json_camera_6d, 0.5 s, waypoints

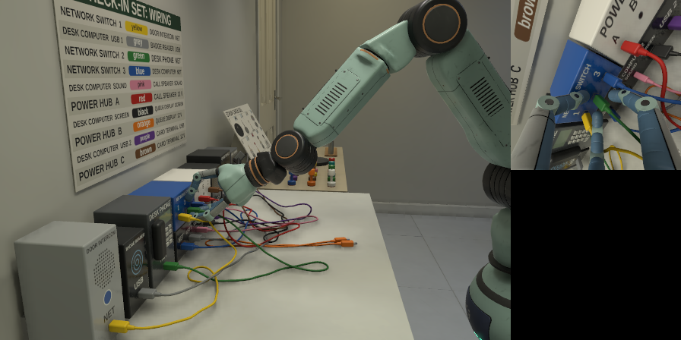R -131 77 899, -83 44 34, 49 87 6, 35, tips 0 -20 146, 22 18 148, -23 16 146. Base. Camera 381, -1 -98 -22
{"arm": {"position": [-0.131, 0.077, 0.899], "rotation": [0.268, -0.210, 0.940, 0.485, 0.873, 0.057], "gripper": 0.035, "thumb": [0.000, -0.020, 0.146], "index": [0.022, 0.018, 0.148], "middle": [-0.023, 0.016, 0.146]}, "base": [0.000, 0.000, 0.000]}

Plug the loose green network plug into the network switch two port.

{"arm": {"position": [-0.110, 0.061, 0.890], "rotation": [0.272, -0.208, 0.940, 0.483, 0.874, 0.054], "gripper": 0.043, "thumb": [0.000, -0.025, 0.148], "index": [0.021, 0.013, 0.148], "middle": [-0.033, 0.014, 0.149]}, "base": [0.000, 0.000, 0.000]}
